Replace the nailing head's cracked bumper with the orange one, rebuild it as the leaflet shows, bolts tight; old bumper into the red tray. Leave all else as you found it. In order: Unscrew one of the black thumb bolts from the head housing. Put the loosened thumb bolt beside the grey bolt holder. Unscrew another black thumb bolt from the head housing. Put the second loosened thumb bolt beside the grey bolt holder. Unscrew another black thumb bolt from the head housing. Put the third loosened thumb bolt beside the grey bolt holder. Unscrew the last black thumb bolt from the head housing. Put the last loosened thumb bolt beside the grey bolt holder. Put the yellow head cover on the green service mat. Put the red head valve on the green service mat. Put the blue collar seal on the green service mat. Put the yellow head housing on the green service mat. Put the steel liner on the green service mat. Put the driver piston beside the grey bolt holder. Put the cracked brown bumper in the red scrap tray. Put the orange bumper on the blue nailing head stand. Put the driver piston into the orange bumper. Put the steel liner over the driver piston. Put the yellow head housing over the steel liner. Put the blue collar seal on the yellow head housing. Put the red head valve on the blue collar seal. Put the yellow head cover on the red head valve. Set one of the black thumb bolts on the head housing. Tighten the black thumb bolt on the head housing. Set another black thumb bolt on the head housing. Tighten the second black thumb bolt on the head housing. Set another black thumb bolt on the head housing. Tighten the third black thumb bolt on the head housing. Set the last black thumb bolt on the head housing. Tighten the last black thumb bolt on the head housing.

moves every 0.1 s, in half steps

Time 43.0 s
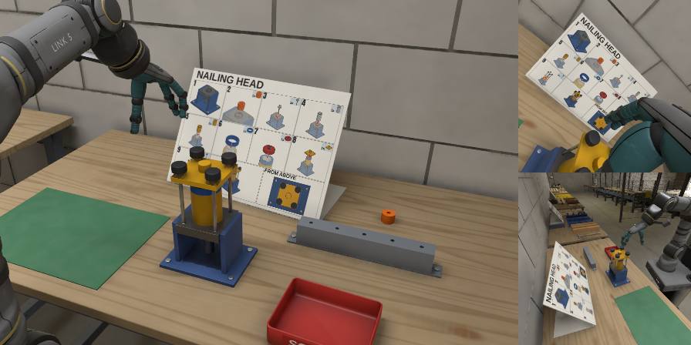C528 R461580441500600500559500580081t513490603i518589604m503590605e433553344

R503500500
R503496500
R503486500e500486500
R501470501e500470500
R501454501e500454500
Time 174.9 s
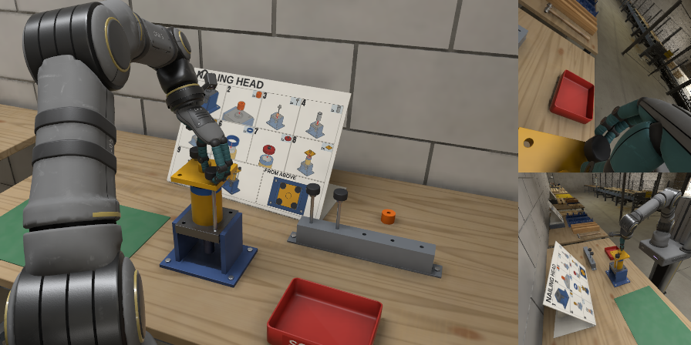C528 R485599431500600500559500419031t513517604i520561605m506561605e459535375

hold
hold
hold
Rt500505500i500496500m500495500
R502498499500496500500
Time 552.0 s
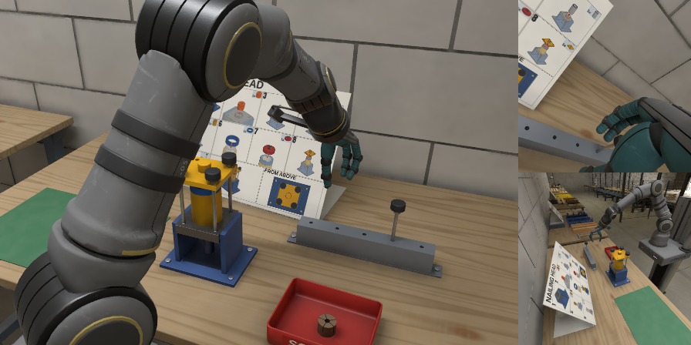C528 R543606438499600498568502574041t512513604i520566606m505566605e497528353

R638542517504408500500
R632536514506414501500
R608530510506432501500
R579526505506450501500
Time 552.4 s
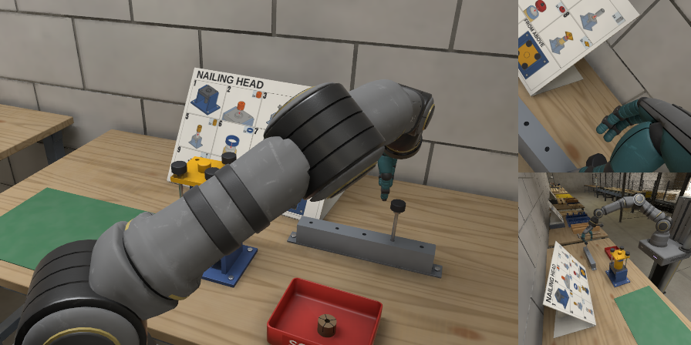C528 R565613441500600499522501597041t512513604i520566606m505566605e522552350

R543518501504472500500
hold
hold
hold
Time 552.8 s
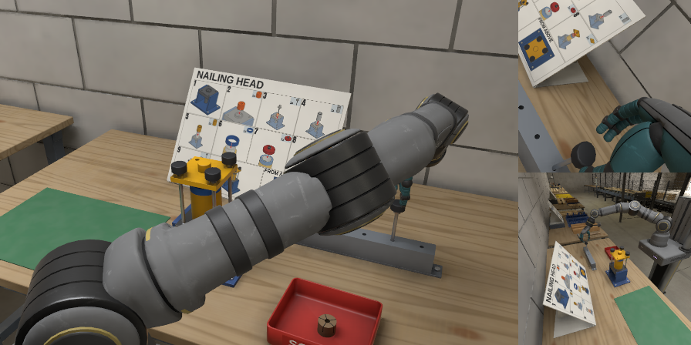C528 R571615442500600500510500599041t512513604i520566606m505566605e525560352

hold
hold
hold
R498498501
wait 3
R500512500t500503500i500497500m500497500
R500524500t500506500i500495500m500495500
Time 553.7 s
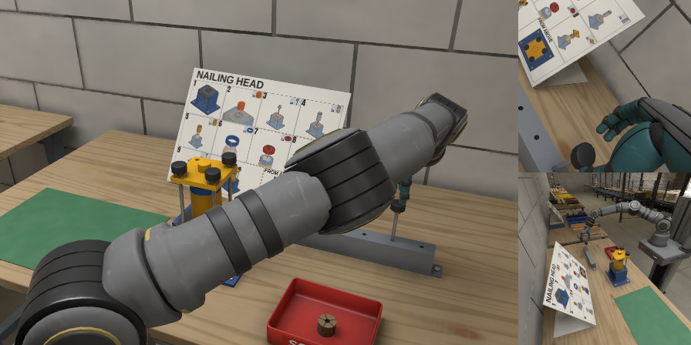C528 R570615442500600501510499599040t512513604i520565606m505565605e525560352

R499534498i500495500m500495500
R499534498t500505500i500494500m500495500
Rt500504500i500494500m500495500
R500512500t500504500i500494500m500495500
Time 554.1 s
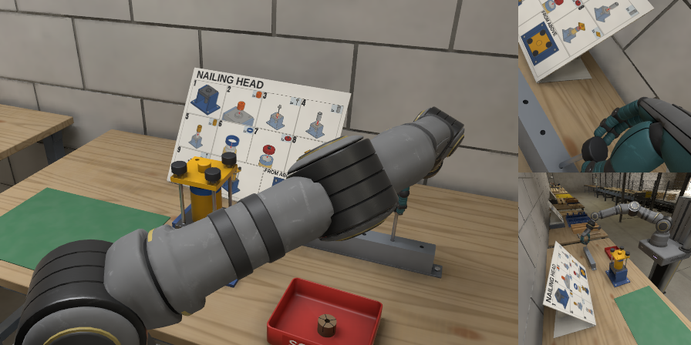C528 R570621441500600500510500599027t512519604i520558606m505559605e526562352

Rt500504500i500494500m500495500
Rt500499500i500499500m500495500
Rt500502500i500498500m500499500
Rt501510498i499495499m500497499
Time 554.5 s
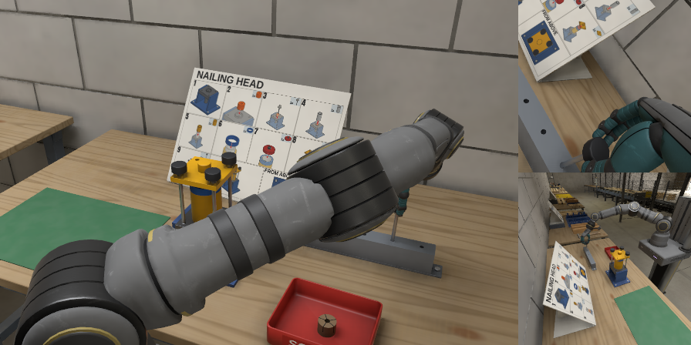C528 R570621441500600500510500599023t512519605i520555606m505555606e526562352

Rt502518495i499492497m500495497
Rt502521493i499490496m500492496
Rt502519494
R500496500t502519494i498489497m499491497
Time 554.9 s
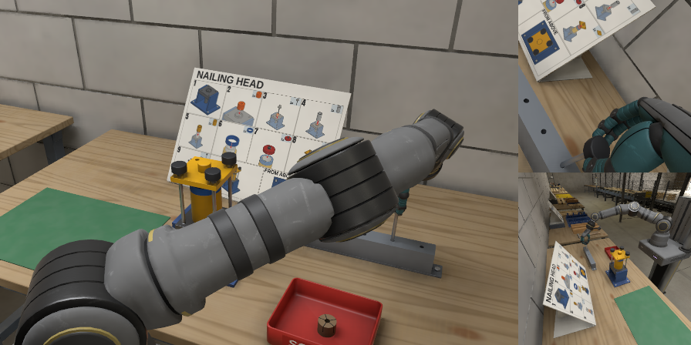C528 R570622441500600500510500599020t513522604i521555605m506555605e526562352

R500478500
R500452500
R497418499
R488392503
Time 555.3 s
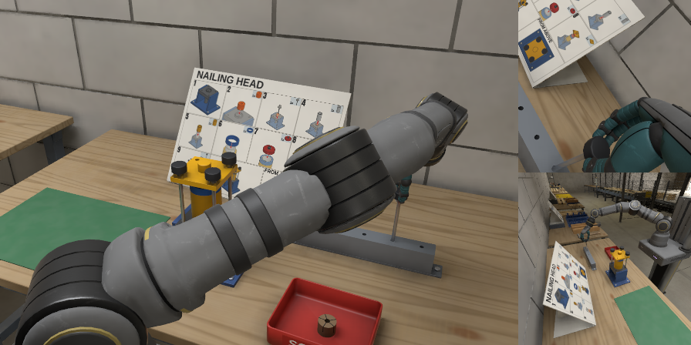C528 R570613441500600501510499599020t513522604i520555606m505555605e525559352

R456388509497504499500
R420398515496508500500e464424485
R389414518494510501500
R374422517494510501500
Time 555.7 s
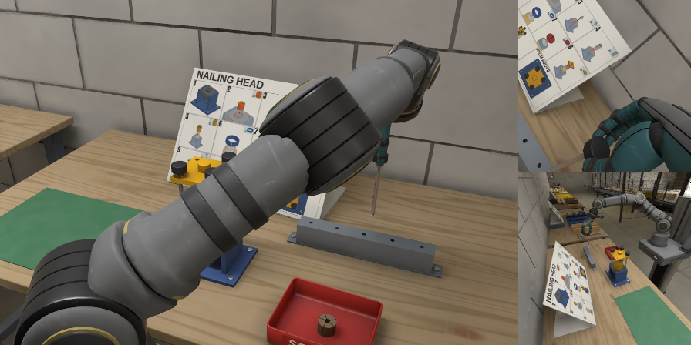C528 R559597443500600499514501599020t513522604i520555606m505555605e519547350

R368426519494512501500
R366428520494512501500
R366430523495512503500
R366430523497512502500
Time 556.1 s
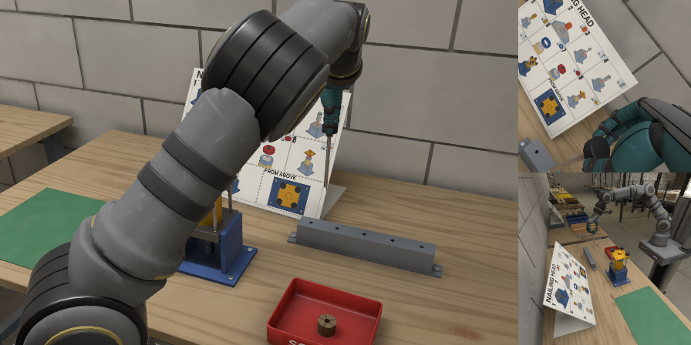C528 R533583447499600495522505597020t513522604i520555606m505555605e507533349

R367428522497512502500
R366428520494512501500
R367428522494512501500
R369430521495512503500e448482518
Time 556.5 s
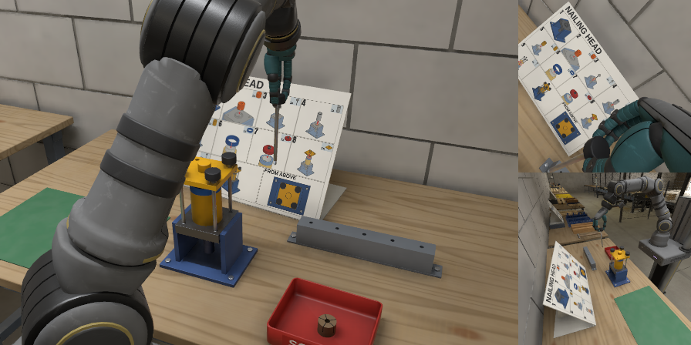C528 R510571451498600492529508595020t513522604i520555606m505555605e494526351

R382436519497512502500
R396446515497510502500
R419468513
R432490512497506502500
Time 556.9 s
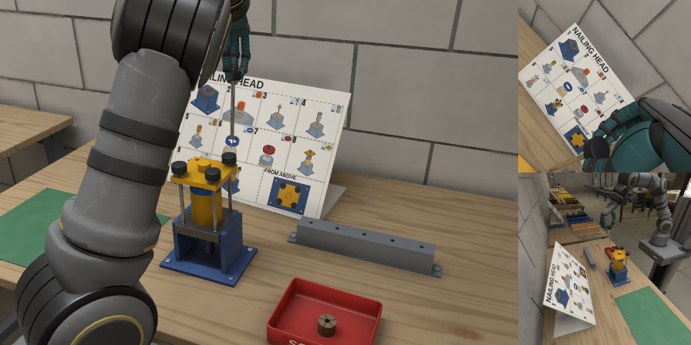C528 R494563453497600491534510594020t513522604i520555606m505555605e487524354

R430516513497506502500
R419536513497508502500t501519494
R426544511498506501500
R448542507
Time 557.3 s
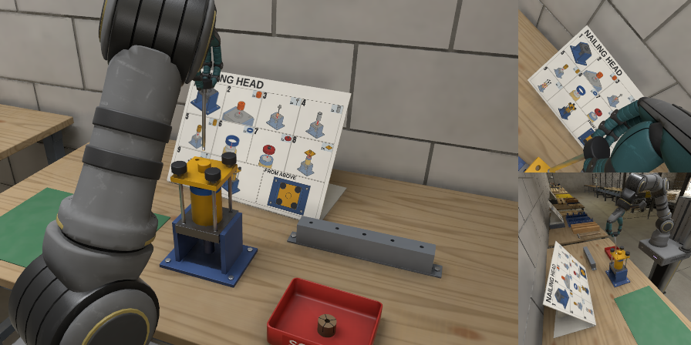C528 R479568455496599489538512592020t512522604i520555606m505555605e484524357

R474528504500502500500
hold
hold
hold
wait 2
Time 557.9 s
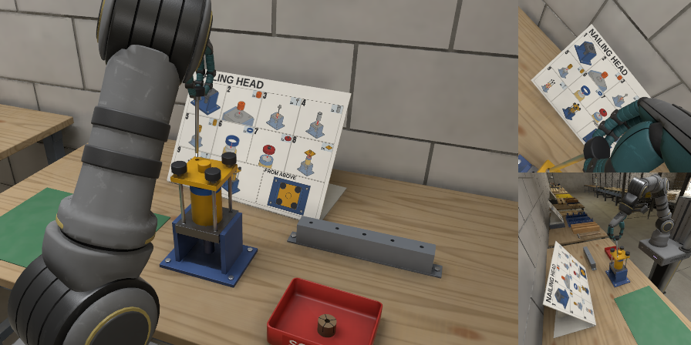C528 R477571456495599489539512592020t512522604i520555606m505555605e483524358

hold
hold
R504498500
hold
hold
R502500499
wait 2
R500502500
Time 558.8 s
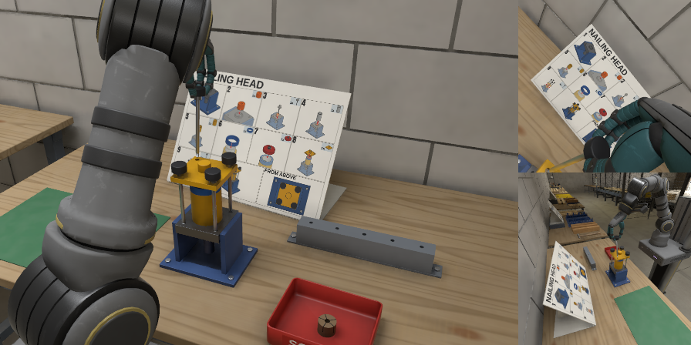C528 R477571456495599489539512592020t512522604i520555606m505555605e483524358

R498506501
R498508501
R500508500
R502508499
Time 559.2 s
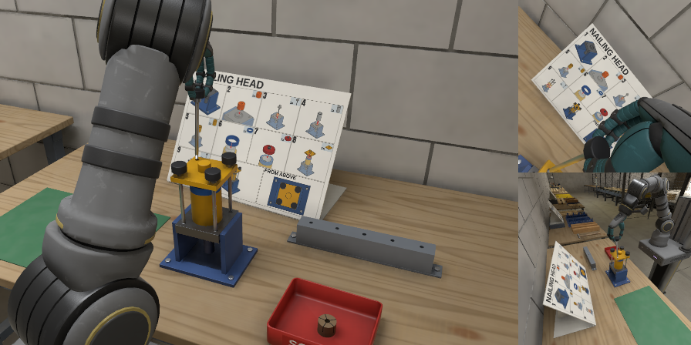C528 R477572456495599489539512592020t512522604i520555606m505555605e483524358

R502508499
R501508497
R499508494
R499510494
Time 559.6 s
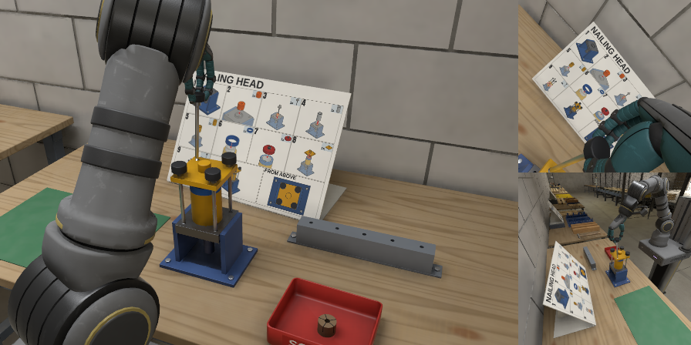C528 R477574456496599489538512592020t512522604i520555606m505555605e483524358

R500512496
R501510494503500501500
R499506491508500497500
R496502486514500496500
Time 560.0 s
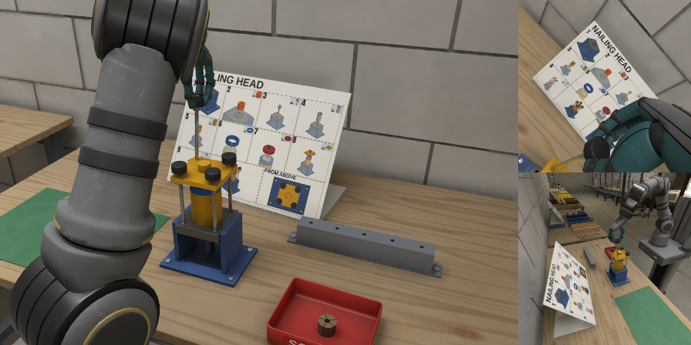C528 R477576455496599491539510592020t512522604i520555606m505555605e482523356

R495502484516500495500
R498502485516500495500
R498502489
hold
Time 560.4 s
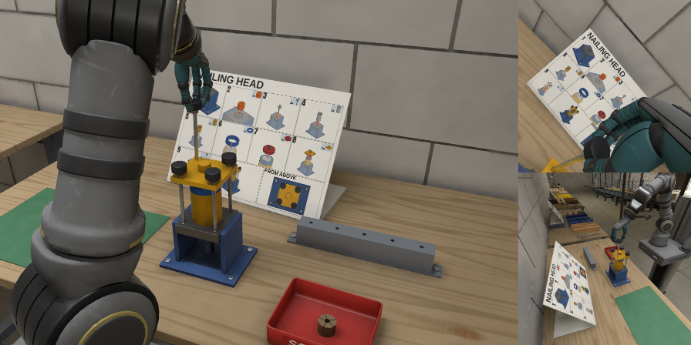C528 R476576452499600500539501592020t512522604i520555606m505555605e478520350

hold
hold
R503520501
R502546499
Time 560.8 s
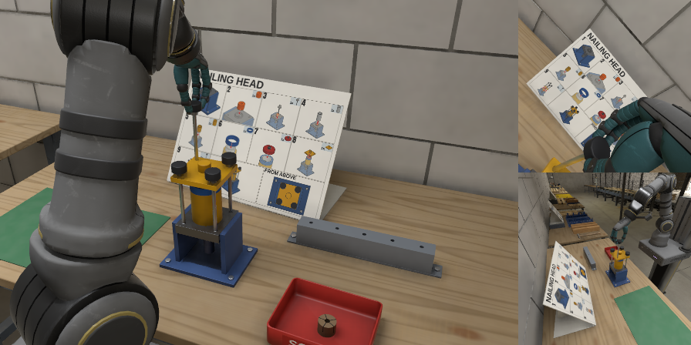C528 R476578452499600500539500592020t512522604i520555606m505555605e478520350

R502576499e514506515
R502592499e517510520
R502588499
R500572500
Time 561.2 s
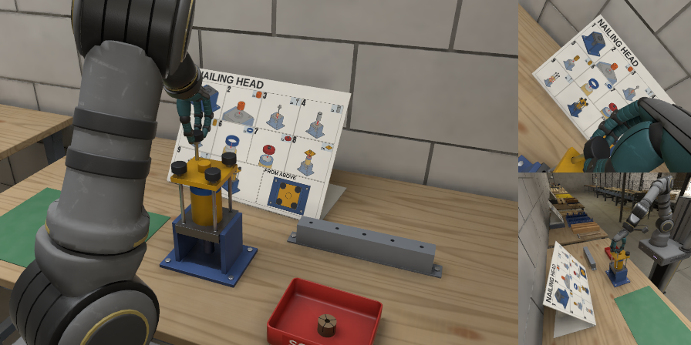C528 R476593452499600500539500592020t512522604i520555606m505555605e480521353

R502544499
hold
hold
hold
hold
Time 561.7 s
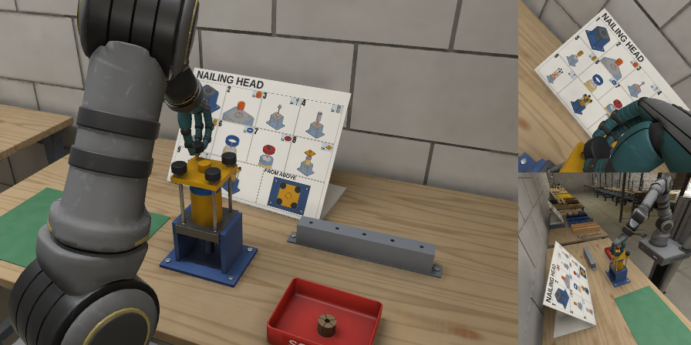C528 R476597452499600500539500592020t512522604i520555606m505555605e481522354

R501500502502500499500
hold
R500502500503500498500
R502504499
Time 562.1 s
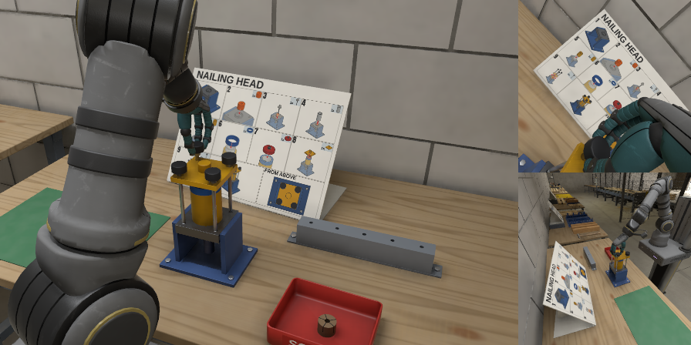C528 R476597452500600501539499592020t512522604i520555606m505555605e480522354

R502506499
R503508501
R503510501
R502508499
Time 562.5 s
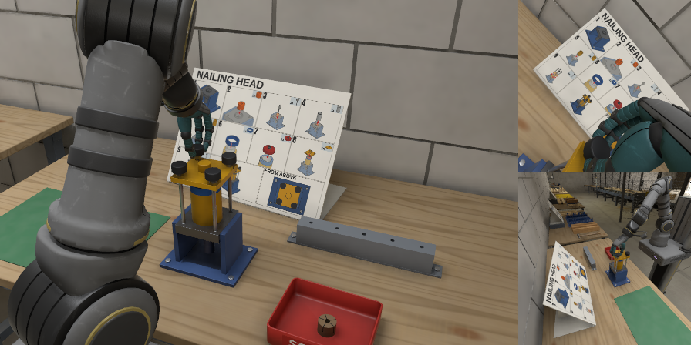C528 R476599452500600502539498592020t512522604i520555606m505555605e480522354

hold
hold
R503502501497528499500
R503502501497558499500i499488496m500490496
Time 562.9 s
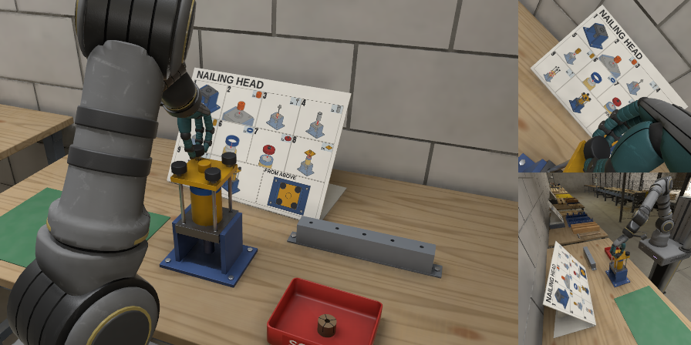C528 R476599452500600501545499589020t511522604i520555606m505555605e480522355

R501502502498590501500
R503502501498608501500
R503502501498618501500e484544581
R502502499500622500500t504519494
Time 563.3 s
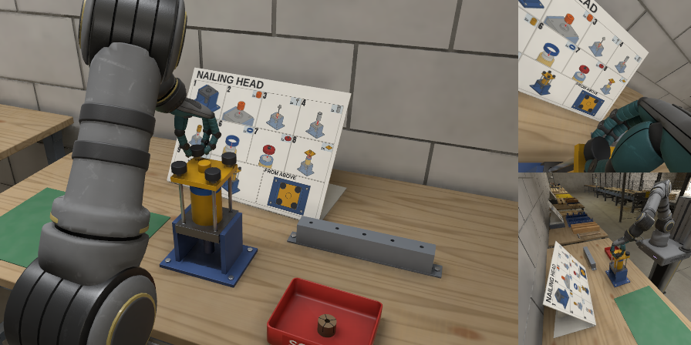C528 R476599452499600500589501546020t510522604i521554605m505555605e476527365

R502502499499624498500
R502502499499624498500
R500502500499624498500
R500502500499618498500t505519495
